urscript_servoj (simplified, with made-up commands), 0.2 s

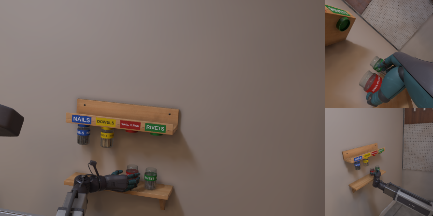R joints -13 105 84 -82 -62 163, 754 -26 963, 98 -20 0, -20 -98 0, 72, tips 15 4 122, 21 91 122, 3 91 123, -13 91 120, -28 91 103. Torso joints 302. Base. Camera -980 -524 1588, 96 20 -17, 22 -97 7
servoj([-0.2250, 1.8323, 0.084, -1.4299, -1.0871, 2.8516])
rq_move(58)
set_thumb([0.015, 0.004, 0.122])
set_index([0.021, 0.091, 0.122])
set_middle([0.003, 0.091, 0.123])
set_ring([-0.013, 0.091, 0.120])
set_little([-0.028, 0.091, 0.103])
set_torso([0.302])
set_base([0.000, 0.000, 0.0000])

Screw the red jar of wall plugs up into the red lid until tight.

servoj([-0.2097, 1.8206, 0.102, -1.4314, -1.0711, 2.8622])
rq_move(60)
set_thumb([0.015, 0.005, 0.122])
set_index([0.021, 0.090, 0.122])
set_middle([0.004, 0.090, 0.123])
set_ring([-0.013, 0.092, 0.120])
set_little([-0.028, 0.091, 0.104])
